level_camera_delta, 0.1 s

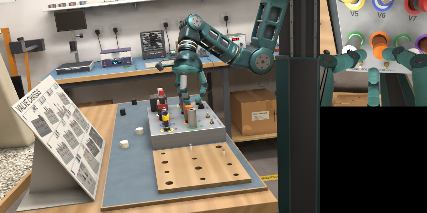R 68 307 1185, 0 100 0, 39 0 92, 30, tips 0 -21 152, 21 12 153, -21 12 152. Base. Camera 452, -3 26 96, 99 10 0

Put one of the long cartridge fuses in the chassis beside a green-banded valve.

R514491462500500500492t500504500i495497500m504498500 B500500500
